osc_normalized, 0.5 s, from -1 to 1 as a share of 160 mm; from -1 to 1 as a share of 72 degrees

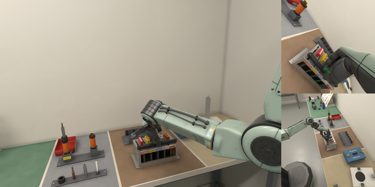R 600 57 915, 6 -38 -92, 99 -10 10, 12, tips 19 38 149, 31 69 150, 7 69 150, -13 52 67. Base. Camera -46 387 1340, 90 -36 -26, -39 -92 -5

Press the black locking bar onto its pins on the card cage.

[-0.002, 0.001, 0.142, 0.000, 0.000, 0.000, 0.60, 0.003, -0.049, 0.000, 0.001, 0.060, 0.000, 0.001, 0.054, 0.001, 0.000, -0.008, 0.022, 0.000, 0.000, 0.000]
